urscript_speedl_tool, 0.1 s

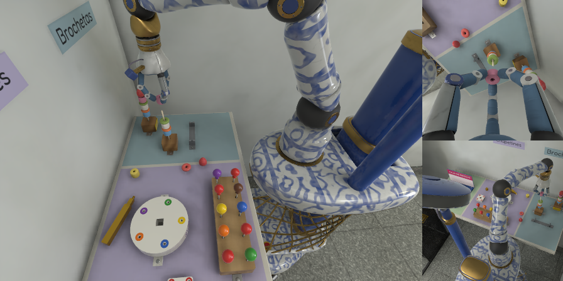R -160 347 536, -1 100 0, -60 0 80, 22, tips 0 -19 146, 17 9 146, -16 9 146. Base. Camera 576, 0 71 70, 100 0 0

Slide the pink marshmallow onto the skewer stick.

speedl(in_tool([0.024, 0.004, 0.095, 0.00, 0.00, 0.00]), a=5)
rq_move(242)
set_thumb([0.000, 0.000, 0.000])
set_index([0.000, 0.000, 0.000])
set_middle([0.000, 0.000, 0.000])
set_base([0.000, 0.000, 0.00])
